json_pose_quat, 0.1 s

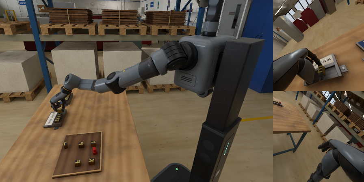R 432 -259 1064, 0 0 -100, 100 0 0, 96, tips 17 -13 122, 29 106 123, 6 107 125, -18 107 121. L 652 579 881, 1 0 -100, -25 -97 0, 10, tips 16 -28 123, 25 -63 124, 6 -45 64, -14 -43 57. Base. Camera -326 781 1445, 68 -60 -43, -65 -76 2
{"right": {"position": [0.432, -0.259, 1.064], "rotation": [0.000, -0.707, -0.707, 0.000], "gripper": 0.096, "thumb": [0.017, -0.013, 0.122], "index": [0.029, 0.106, 0.123], "middle": [0.006, 0.107, 0.125], "ring": [-0.018, 0.107, 0.121]}, "left": {"position": [0.652, 0.579, 0.881], "rotation": [0.001, 0.992, -0.128, 0.004], "gripper": 0.010, "thumb": [0.016, -0.028, 0.123], "index": [0.025, -0.063, 0.124], "middle": [0.006, -0.045, 0.064], "ring": [-0.014, -0.043, 0.057]}, "base": [0.000, 0.000, 0.000]}

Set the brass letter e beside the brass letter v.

{"right": {"position": [0.431, -0.259, 1.064]}, "left": {"position": [0.652, 0.579, 0.875], "rotation": [0.002, 0.992, -0.126, 0.004], "gripper": 0.000, "thumb": [0.019, -0.041, 0.119], "index": [0.024, -0.050, 0.120], "ring": [-0.013, -0.042, 0.058]}}
